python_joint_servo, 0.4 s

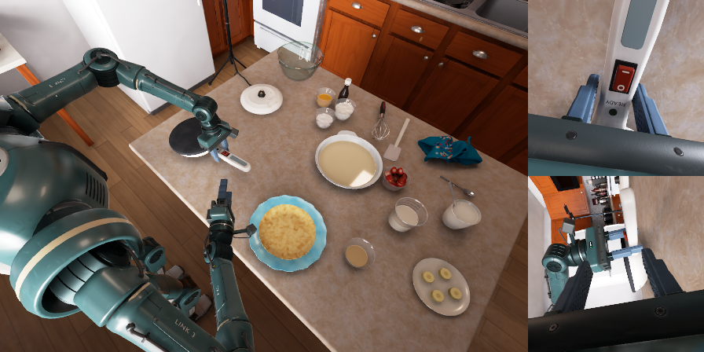R joints 15 74 -66 127 -92 -28 45, 385 -164 102, 76 65 -9, -1 -13 -99, 60. L joints 89 9 -110 75 98 -63 -23, 496 -15 43, 0 -13 -99, -100 -6 1, 40. Torso joints 496. Base. Camera 168 -513 811, 40 35 -85, 66 -75 0
right.servo_j([0.254, 1.288, -1.148, 2.218, -1.604, -0.482, 0.779])
right.gripper.move(0.060)
left.servo_j([1.557, 0.161, -1.926, 1.312, 1.712, -1.102, -0.395])
left.gripper.move(0.040)
torso.move(0.496)
base.move(0.000, 0.000, 0.000)

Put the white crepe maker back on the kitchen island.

right.servo_j([0.254, 1.286, -1.149, 2.217, -1.606, -0.483, 0.779])
left.servo_j([1.533, 0.072, -1.941, 1.024, 1.773, -1.136, -0.284])
left.gripper.move(0.031)
